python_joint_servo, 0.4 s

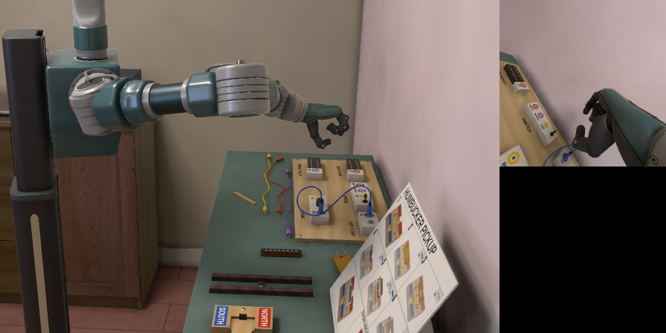R joints 108 40 -115 114 26 -58 87, 630 -59 203, 49 -2 -87, 85 24 47, 13, tips 17 27 106, 17 67 108, 7 44 74, -10 40 66, -21 39 59. Torso joints 642. Base. Camera 65 -1580 713, 21 92 -34, 98 -22 2
arm.servo_j([1.885, 0.702, -2.004, 1.988, 0.454, -1.007, 1.511])
arm.gripper.move(0.013)
arm.move_thumb(0.017, 0.027, 0.106)
arm.move_index(0.017, 0.067, 0.108)
arm.move_middle(0.007, 0.044, 0.074)
arm.move_ring(-0.010, 0.040, 0.066)
arm.move_little(-0.021, 0.039, 0.059)
torso.move(0.642)
base.move(0.000, 0.000, 0.000)

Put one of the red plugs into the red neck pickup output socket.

arm.servo_j([1.886, 0.708, -2.005, 1.991, 0.452, -1.005, 1.511])
base.move(0.035, 0.110, -0.003)
